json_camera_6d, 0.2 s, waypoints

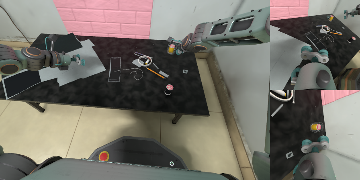R 254 -245 737, 1 -22 98, 1 -98 -22, 40. L -264 -147 624, 62 -16 77, 68 60 -42, 40. Camera 611, 0 -55 -84
{"right": {"position": [0.254, -0.245, 0.737], "rotation": [-1.000, -0.013, 0.008, 0.011, -0.975, -0.221], "gripper": 0.040}, "left": {"position": [-0.264, -0.147, 0.624], "rotation": [0.396, -0.782, -0.481, 0.681, 0.601, -0.417], "gripper": 0.040}}

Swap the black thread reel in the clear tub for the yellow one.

{"right": {"position": [0.255, -0.235, 0.721], "rotation": [-1.000, -0.013, 0.007, 0.011, -0.965, -0.263], "gripper": 0.040}, "left": {"position": [-0.264, -0.147, 0.623], "rotation": [0.397, -0.782, -0.480, 0.682, 0.601, -0.416], "gripper": 0.040}}
